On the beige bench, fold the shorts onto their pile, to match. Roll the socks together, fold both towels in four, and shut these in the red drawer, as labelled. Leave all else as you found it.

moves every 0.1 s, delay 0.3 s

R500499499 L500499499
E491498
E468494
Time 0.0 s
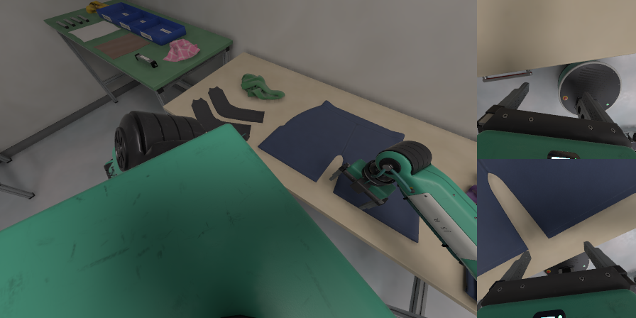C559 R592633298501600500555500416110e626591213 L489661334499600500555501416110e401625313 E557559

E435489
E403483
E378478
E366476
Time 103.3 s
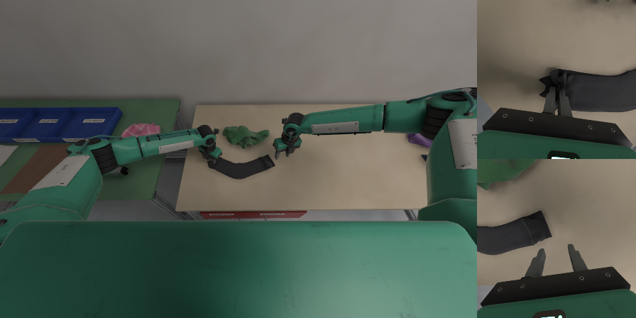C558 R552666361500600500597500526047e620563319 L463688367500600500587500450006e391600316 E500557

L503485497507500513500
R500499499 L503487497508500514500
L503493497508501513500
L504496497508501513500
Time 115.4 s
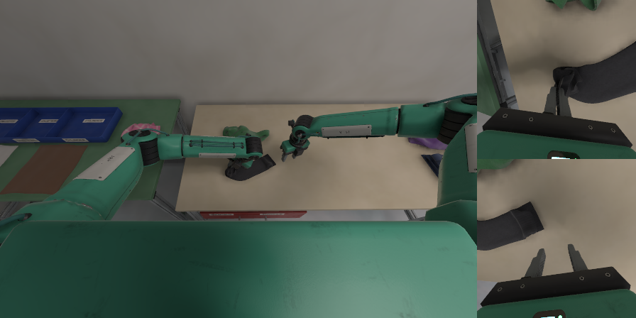C558 R562666357500600501595500532047e627561313 L488671352454587516582548470004e424602326 E500557

R530499486500495500500 L507500498502496508500e527491505
R530499486500496500500 L507502499503496509500e531490504
R530499486500497500500 L507506499503496509500e533492502
R529499486500497499500 L506511499502496510500e536494499
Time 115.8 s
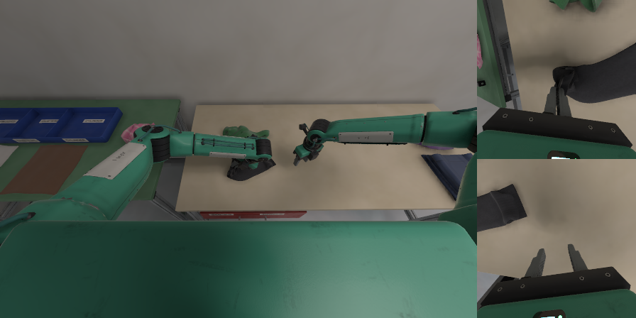C558 R575666352500600501591500541047e637560303 L492671351446582516579557477004e434599328 E500557

R529498485500496499500 L506515499502496510500e538499495
R528498486500497500500 L506516499502496509500e537502492
R522499488500498500500 L504514499502497507500e529505491
R514499492 L503510499502499505500
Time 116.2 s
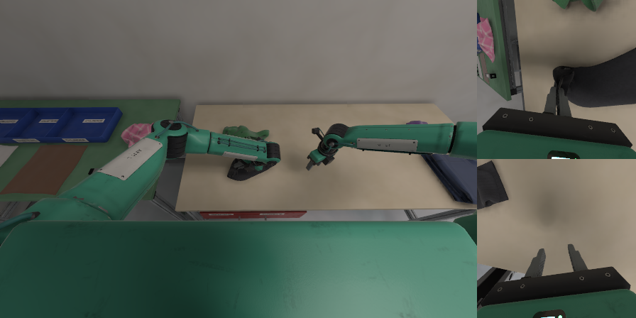C558 R589666346500600501589499546047e644558293 L495674351433573515571568484004e448595329 E500557

R506499496499499500500
hold
R499499499500500499500
hold
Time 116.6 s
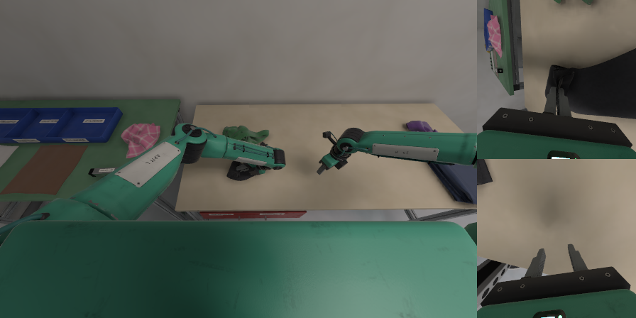C558 R598666341500600501587500549047e649558284 L497680351424564513563577488004e460597326 E500557

hold
hold
hold
L499500499
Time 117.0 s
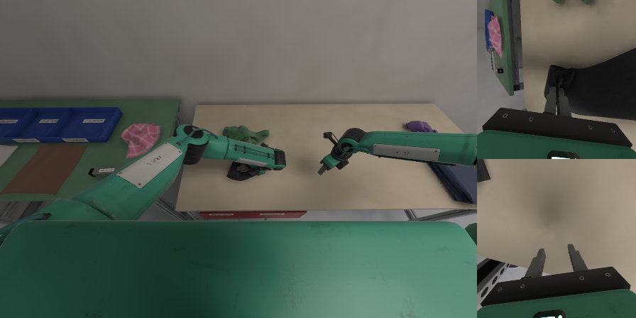C558 R599666341501600500587499550047e650558284 L497680351424564514563577488004e460598326 E500557

hold
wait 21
L500500499500499500510
L501501499500499500514
L502502499
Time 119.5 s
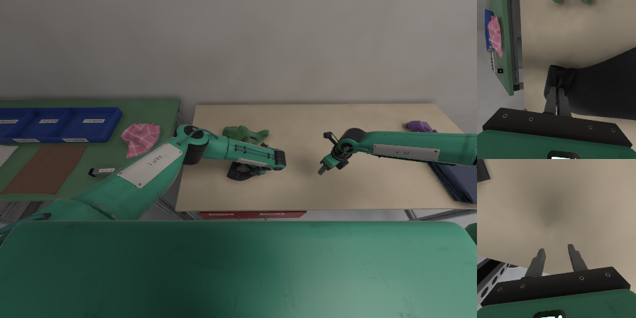C558 R599666341501600500587499550047e650558284 L497680351424564514563577488004e460598326 E500557

L502503498
L501501498
hold
hold
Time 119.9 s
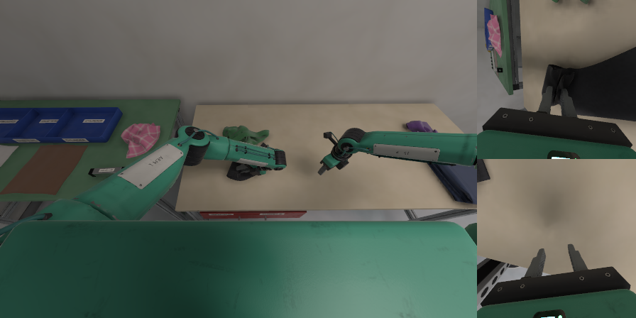C558 R599666341501600500587499550047e650558284 L498681351424564513563577489018e461598325 E500557

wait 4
L498499499
hold
hold
hold
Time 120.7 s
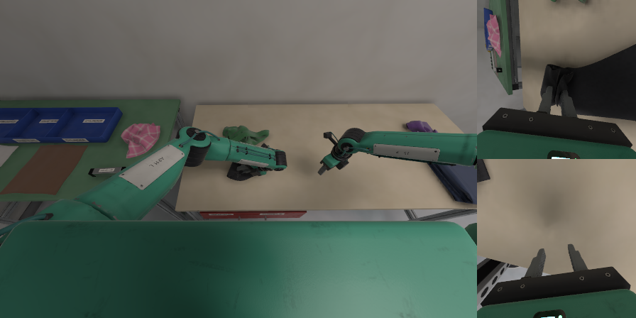C558 R599666341501600500587499550047e650558284 L498682351424564513563577489018e462599325 E500557

hold
L507497498500500496503
L515495497499500491506
L515493497498500488500
L511491497497500486504
L506488498497500484500
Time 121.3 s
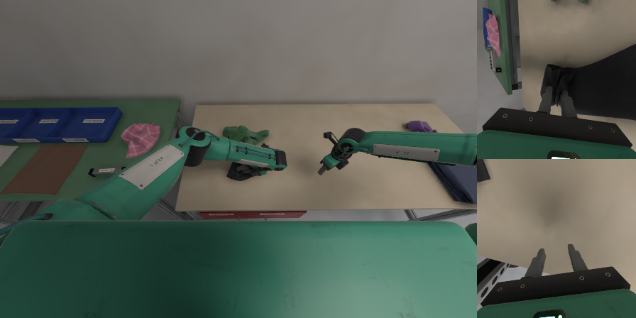C558 R599666341501600500587499550047e650558284 L499681350426566513565575489020e462598325 E500557

L502485499497500483504e470487512
L500485499497500483500
L499486499497500484504
L497489499497501484500
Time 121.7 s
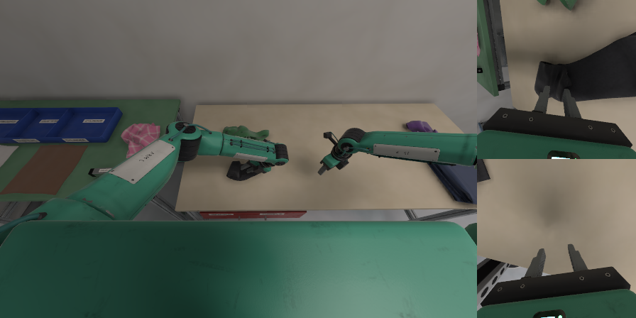C558 R599666341500600500587500550047e649558284 L505678350441580510579560486028e454595328 E500557

L494492500497502484504
L487494501496502484500
L481495502496503484505
L474495504496504484500
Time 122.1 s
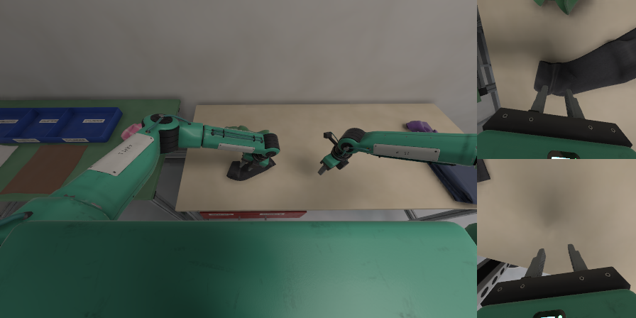C558 R599666341500600500587499550047e650558284 L505672350463593507591537483036e438592332 E500557

L470496504497503485500
L474498503497502488500e459498490
L481499502498502492500
L491499501499501496500
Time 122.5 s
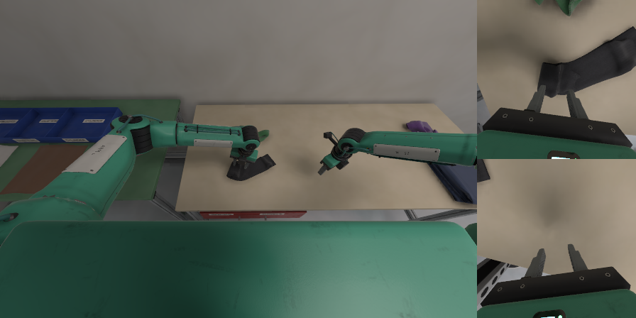C558 R599666341500600500587500550047e650558283 L497670351487599503596513477045e417592330 E500557

R500499499
hold
hold
L504502498500499500500
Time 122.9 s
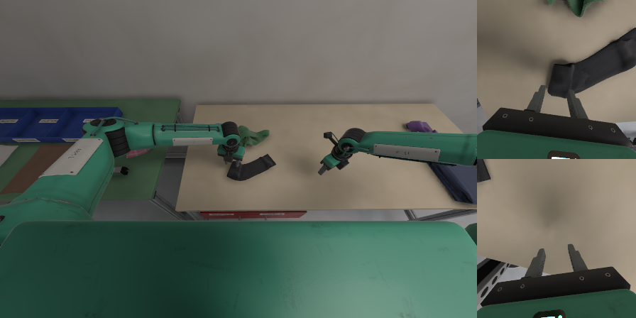C558 R600666341501600500587499550047e650558283 L490669353500600500597500474045e404591326 E500557

L509506499500497500495
L513510499500495500500
L515513499500495500497
L512515499500495500500
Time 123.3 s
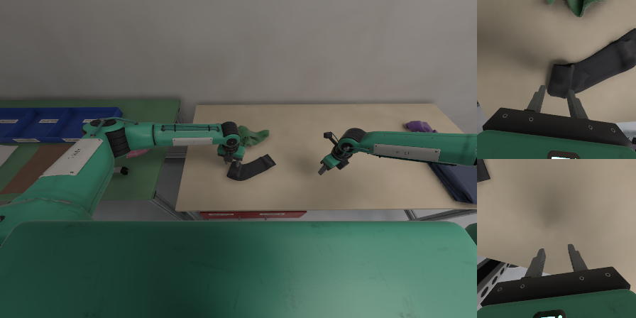C558 R599665341501600500587499550047e650558283 L490670352500600500597500475045e404591326 E500557

L506516499501496500500
L502518499501498500500
L501520499
L501516499
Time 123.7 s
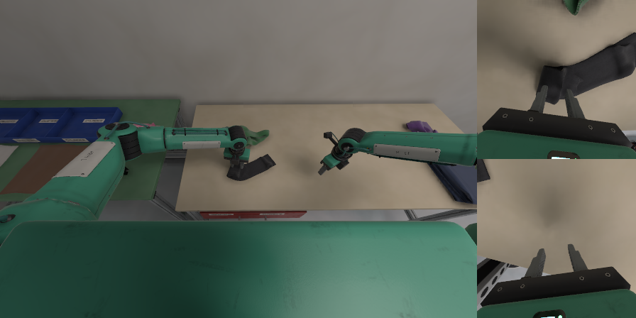C558 R599666341501600500587499550047e650558283 L496676353500600500598500482037e411596327 E500557

L500511499
L499505499
hold
hold
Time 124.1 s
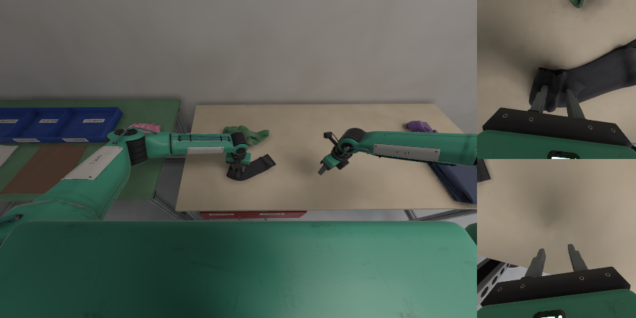C558 R599665341501600500587499550047e650558283 L497684352500600500599500484037e414600325 E500557

hold
L499500500500500500494
hold
hold
hold
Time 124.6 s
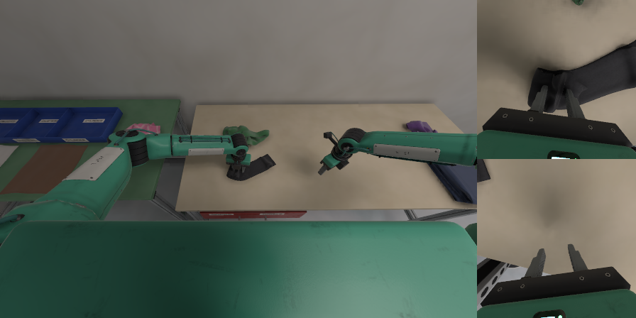C558 R599665341501600500587499550047e650558284 L497685353500600500599500484037e414601325 E500557

L499500499500500499494
hold
hold
hold
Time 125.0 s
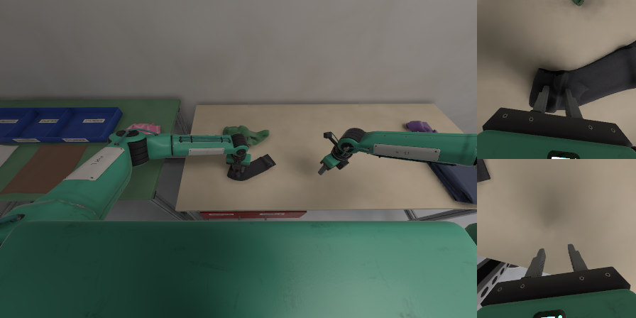C558 R599666341501600500587499550047e650558284 L497685353499600500599501484025e414601325 E500557

L499500499500500500495
hold
hold
hold
hold
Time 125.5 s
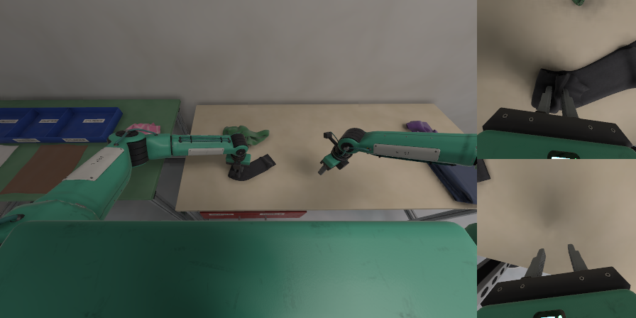C558 R599666341501600500587499550047e650558284 L497685353500600500599500484020e414601325 E500557

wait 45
L499499499500500500494
hold
hold
L500500499
hold
hold
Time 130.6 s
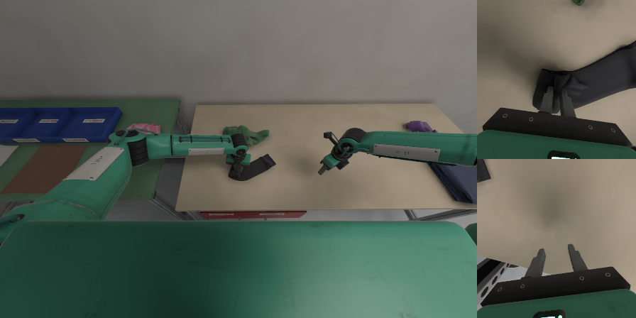C558 R599665341501600500587499550047e650558284 L497685353499600500599501484014e414601325 E500557

L499500499
hold
L499500499500499499493
L499500499500499499493e501498501
L499500499500500500493
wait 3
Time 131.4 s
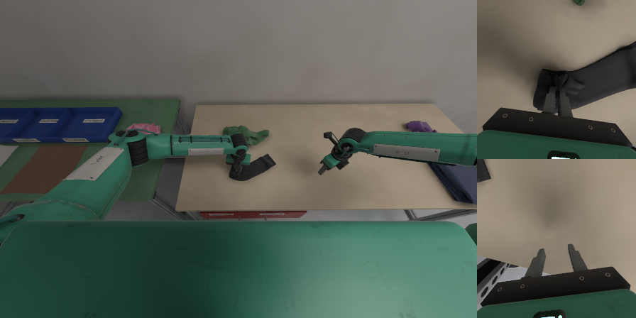C558 R599666341501600500587499550047e650558284 L497686353500600500599500485006e414601325 E500557

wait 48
L498496499
L496492499
L495489500
L494486500
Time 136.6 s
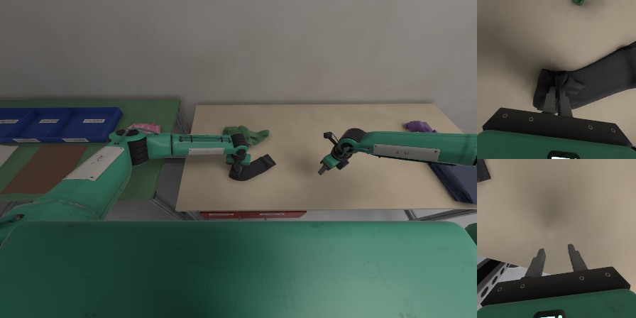C558 R599666341501600500587499550047e650558284 L497686353500600500599500484006e414600325 E500557

L494484500500500501500
L494484500500500502500
L494482499501500505500
L493482499501500509500
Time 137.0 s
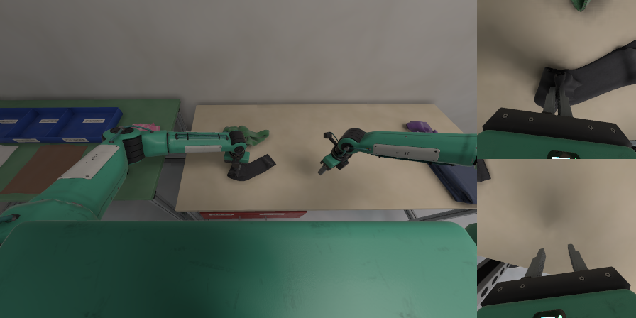C558 R599666341501600500587499550047e650558283 L495680353499600500599501484006e412598326 E500557

L495487500502500511500
L498494500502500512500
L502500499502499514500e532495509
L506503498502498516500
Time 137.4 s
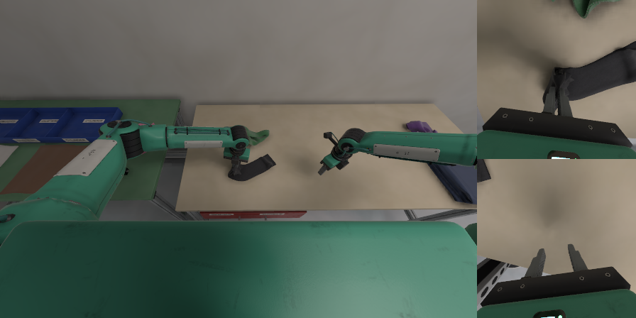C558 R599666341501600500587499550047e650558284 L493673353490599501598510485006e412594328 E500557

L509505498502498516500
L510506498503498515500
L509507498502498514500
L508507498502498514500
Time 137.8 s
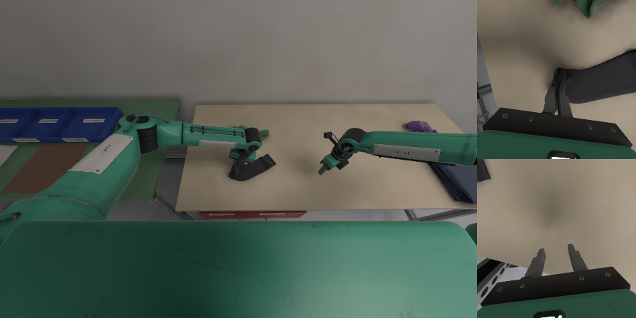C558 R599665341501600500587499550047e650558283 L495673353468595504594532487006e424592331 E500557

L507507498502498513500
L507508499501498513500
L506509499501497513500
L506509498502497512500
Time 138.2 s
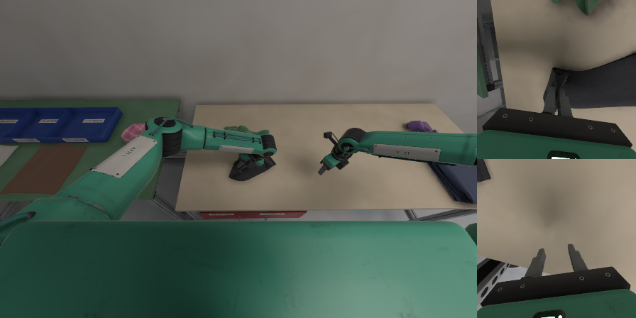C558 R599665341501600500587499550047e650558283 L499677353448585505585552491006e442594331 E500557

L505507499502499509500
L503505499501500506500
L501502499501499503500
hold
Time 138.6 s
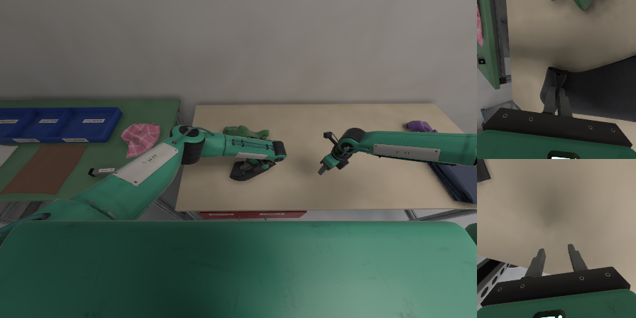C558 R599665341501600500587499550047e650558283 L502681352433574504574567495006e458598326 E500557

L498499499500500500500
hold
L499499499
L499499499500500500518
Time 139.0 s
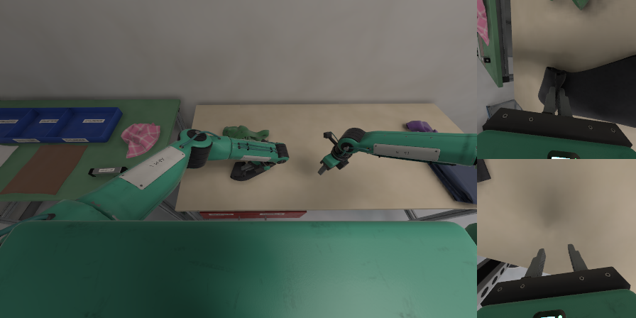C558 R599665341501600500587499550047e650558284 L503682352430571504571570497006e463600324 E500557

L499498499500500497500
L498497499500500495500
L498497500
Le501496501
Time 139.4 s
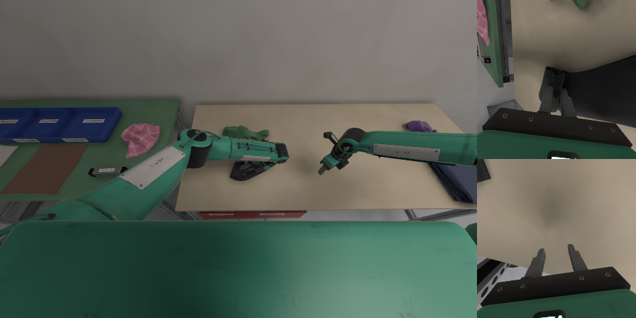C558 R599665341501600500587499550047e650558284 L503682352430571503571570496024e463600324 E500557

hold
hold
hold
L499499499500500499500
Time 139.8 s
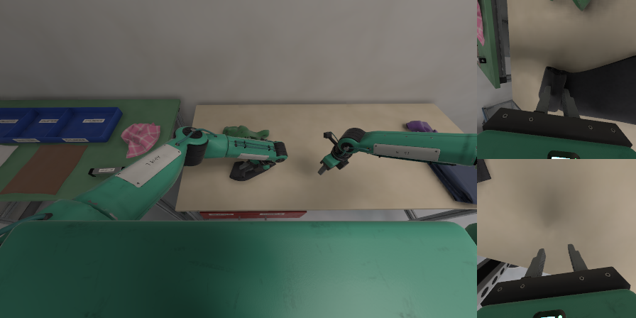C558 R599665341501600500587499550047e650558283 L503682353433574503574567496024e461599325 E500557

hold
hold
L505494498500500497503
L511488498500501493506
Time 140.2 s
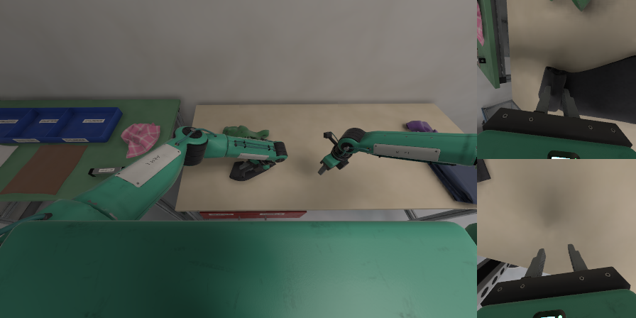C558 R599665341501600500587499550047e650558283 L503681353433574503574567496024e460599325 E500557

L511485499499501488500
L507484498499500485504e477487511
L499484499499501485500e468488511
L494484500498502484503e462492509
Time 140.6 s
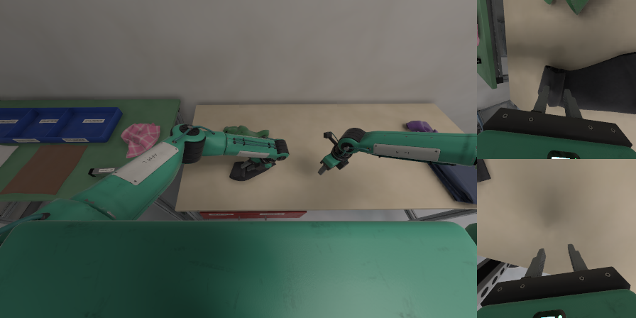C558 R599665341500600500587500550047e650558283 L506678352439579504579561495030e459597326 E500557

L490487500498501483500
L488491499498501484505
L486495499498502484500
L485498499498502484504
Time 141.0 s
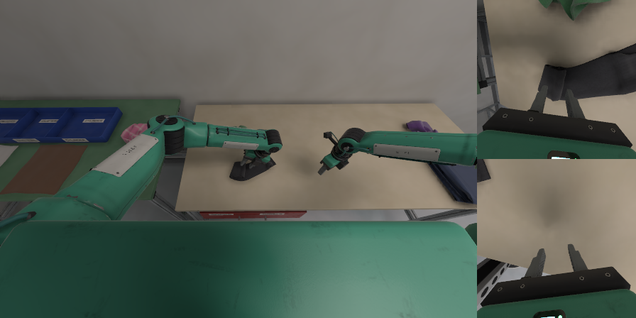C558 R599665341501600500587499550047e650558283 L506672353460592503591540493037e444592331 E500557

L482500499498502484500
L479501499498503485500
L481501499499502488500
L486501499499501492500e475500493
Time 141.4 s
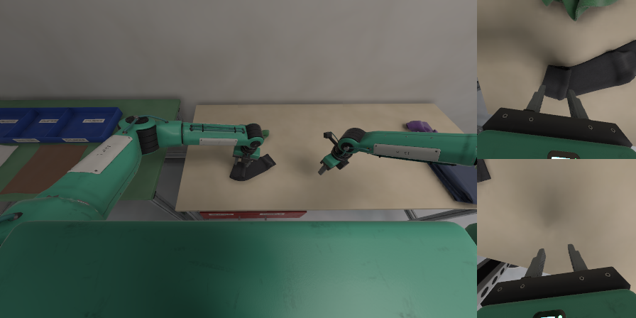C558 R599665341500600500587499550047e650558283 L500670353483599501598517489046e424592331 E500557

L493501499499501496500
L498500499500501498503
hold
hold
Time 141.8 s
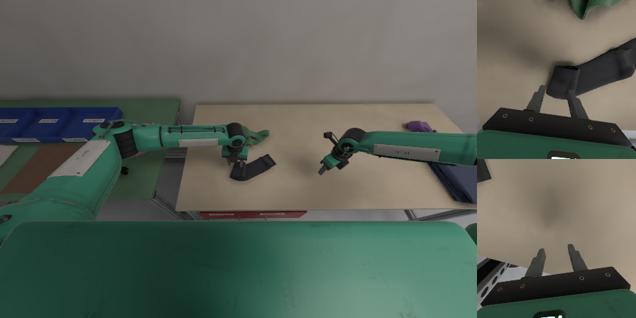C558 R600665341501600500587499550047e650558283 L493671353499600500599501486046e408594327 E500557

hold
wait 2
L499504499
L499510499
L499515499500501500500
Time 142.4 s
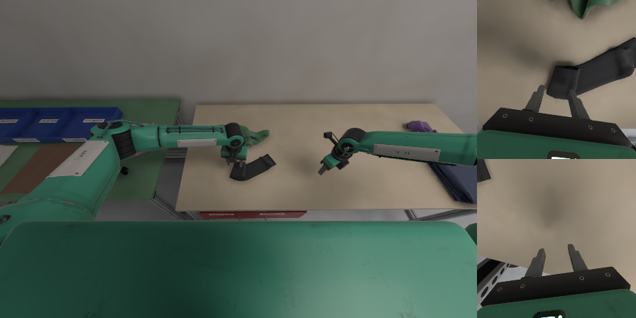C558 R599665341501600500587499550047e650558283 L493671353500600500599500485049e407594326 E500557

L499518499
L499520499500501500500
L499520499500501500500
L499515499
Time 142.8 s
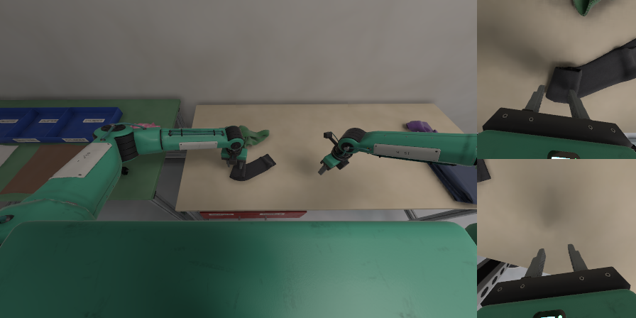C558 R599665341501600500587499550047e650558283 L493675353500600500599500485049e408596326 E500557

L499510498500501500500
L499505499
hold
hold
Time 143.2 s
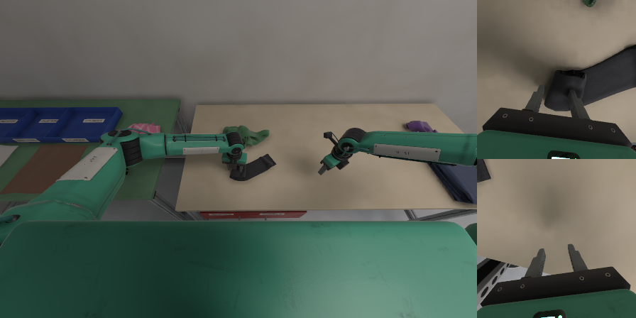C558 R599665341501600500587499550047e650558283 L493684352500600499599500484049e409600324 E500557

hold
hold
L499501499
hold
hold
L499501499
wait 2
L500501499501500501492
L501501499
L502501498500500500493
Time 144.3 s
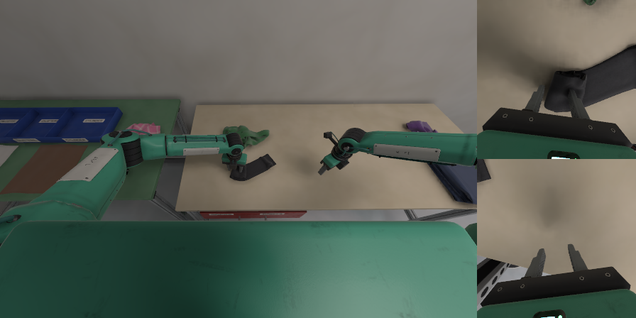C558 R599665341501600500587499550047e650558284 L493685353500600499599500483049e410601324 E500557

L502501498
L501501498500500500492
L502501498
L502501498500500501493
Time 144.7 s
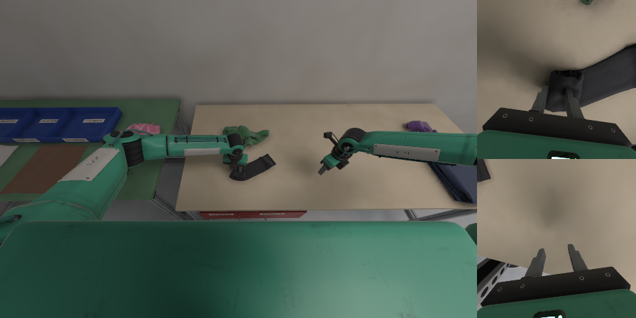C558 R599665341501600500587499550047e650558284 L494685353500600500599500483034e410601324 E500557

L502501498
L501501499
hold
L500502498500500500490
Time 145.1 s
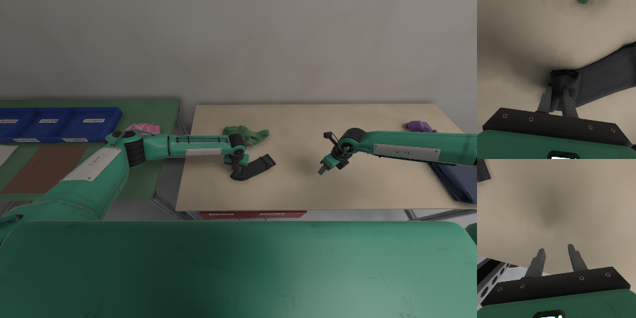C558 R599665341501600500587499550047e650558284 L495685352500600500598500483020e412601324 E500557

L500501498500500500490
L499501499500500500494
L499502499500500500494
hold
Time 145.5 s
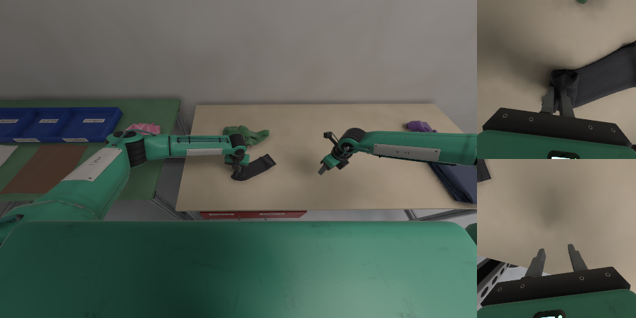C558 R599665341501600500587499550047e650558284 L496685352499600500598501483011e412601325 E500557

L499501499
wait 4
L500496499500499501500
L502492499500499502500
L505488499500498503500
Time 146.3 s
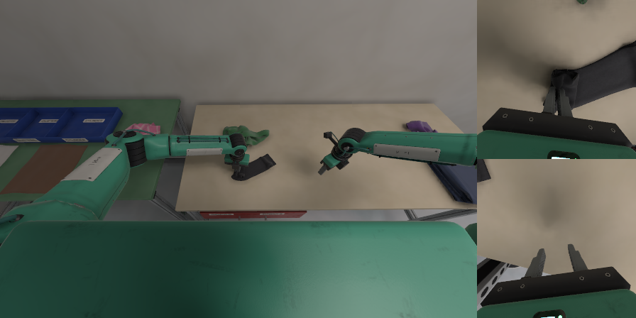C558 R599665341501600500587499550047e650558284 L496685352499600500598501483006e412601325 E500557

L507485499501497504500
L508485499501496506500
L510486499501494507500
L512488500501492508500
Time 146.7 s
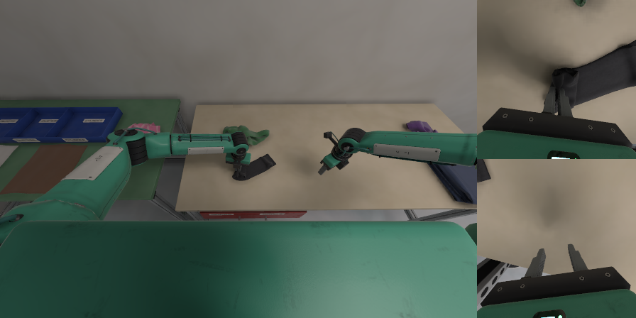C558 R599665341501600500587499550047e650558283 L497682352497600500599503485006e414600325 E500557

L513490501500491509500
L514492501500491510500
L514495501500491510500
L514499501500492510500
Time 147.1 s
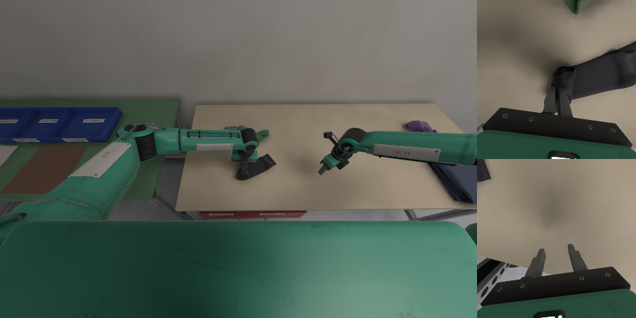C558 R599665341501600500587499550047e650558283 L502676352487599500599513494006e423598328 E500557

L514502502500492510490
L514503503499492510500
L514504503499492510500
L514505503499492509500
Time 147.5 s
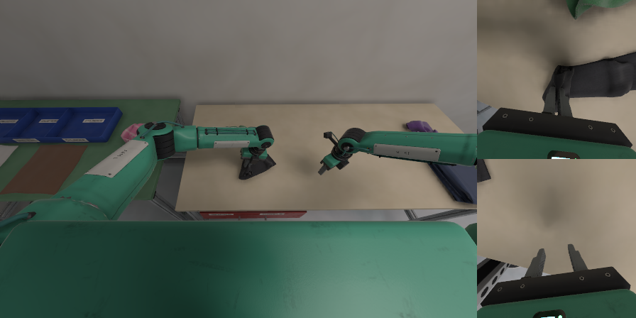C558 R599665341501600500587499550047e650558283 L508675353472596497596528507006e438597329 E500557

L513506503499493508500
L512507504499493507500
L511508504499493506500
L508507502500495505500
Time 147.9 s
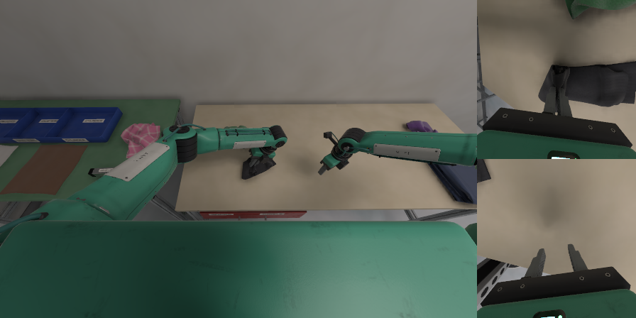C558 R599665341501600500587499550047e650558283 L515677355458590490589543518005e455598327 E500557

L505505501500497504500
L502502500
hold
hold
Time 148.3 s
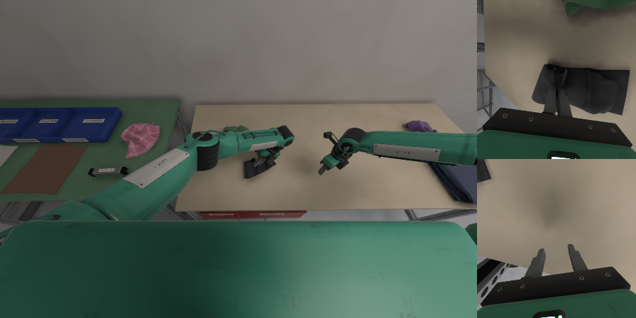C558 R599665341501600500587499550047e650558283 L519681357451586484582552525005e472600321 E500557

hold
L498499499
hold
L498499499
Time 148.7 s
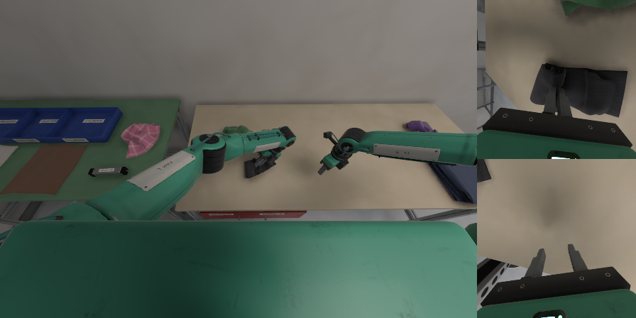C558 R599665341501600500587499550047e650558284 L520681357450585483581553526005e475600319 E500557

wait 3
L498497498501499498521
L498496498502499497500
hold
hold
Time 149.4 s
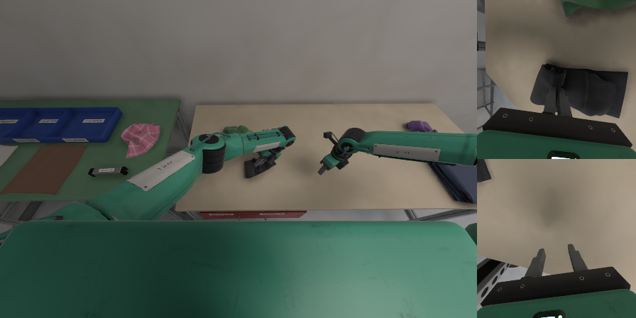C558 R599665341501600500587499550047e650558283 L520681357450585483581553526005e475600319 E500557

hold
hold
hold
hold
